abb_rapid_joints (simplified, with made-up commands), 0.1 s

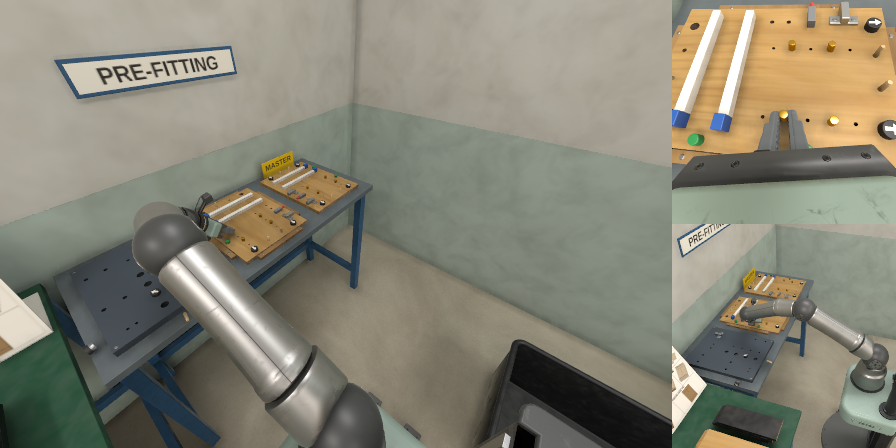R joints -6 54 -20 69 -35 51 -83, 716 -210 18, 12 -69 -72, -99 -17 -1, 10. Torso joints 407. Base. Camera -14 84 609, 49 -60 -63, -78 -63 0
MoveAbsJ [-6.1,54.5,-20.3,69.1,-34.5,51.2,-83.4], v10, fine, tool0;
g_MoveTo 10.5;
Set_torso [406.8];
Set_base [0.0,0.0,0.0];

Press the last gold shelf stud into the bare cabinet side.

MoveAbsJ [-6.2,54.8,-20.3,69.2,-34.6,50.9,-83.1], v20, fine, tool0;
g_MoveTo 0.5;
Set_base [0.1,-0.1,0.0];
